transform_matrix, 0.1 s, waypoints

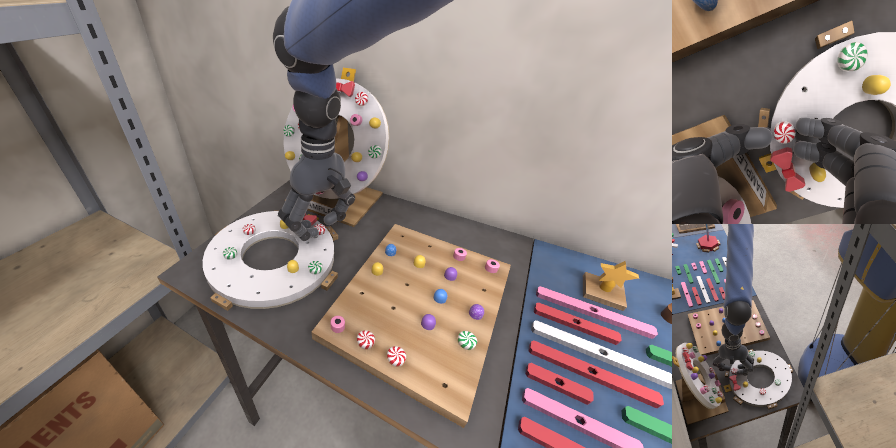R 824 126 831, -1 2 -100, -87 50 2, 25, tips 0 -25 156, 15 23 159, -15 23 159. Base. Camera 366 -138 1263, 70 34 -62, 43 -90 -1
matrix: -0.496 -0.868 -0.012 0.824 -0.868 0.496 0.021 0.126 -0.013 0.021 -1.000 0.831; gripper: 0.025; thumb: 0.000 -0.025 0.156; index: 0.015 0.023 0.159; middle: -0.015 0.023 0.159
base: 0.000 0.000 0.000

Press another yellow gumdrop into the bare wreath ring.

matrix: -0.497 -0.868 -0.012 0.824 -0.868 0.497 0.020 0.125 -0.011 0.021 -1.000 0.853; gripper: 0.026; thumb: 0.000 -0.024 0.159; index: 0.015 0.025 0.160; middle: -0.015 0.024 0.160
